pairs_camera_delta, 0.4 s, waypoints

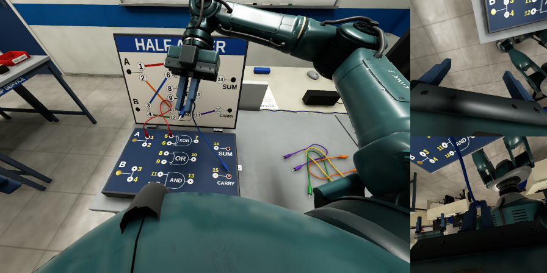R -48 -68 335, -22 97 5, 96 23 -18, 11. L -402 65 282, 1 64 77, 87 38 -32, 110. Base. Head -17 50. Camera 533, 0 -64 -77

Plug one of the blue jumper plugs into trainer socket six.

R: position x=-49 y=+9 z=+82 rotation rx=+30.1 ry=+2.1 rz=-9.3 grip=-11 | L: position x=+0 y=+0 z=+0 | base forward=+0 left=+0 turn_left=+0.0 | head pan=+0.1 tilt=-0.1
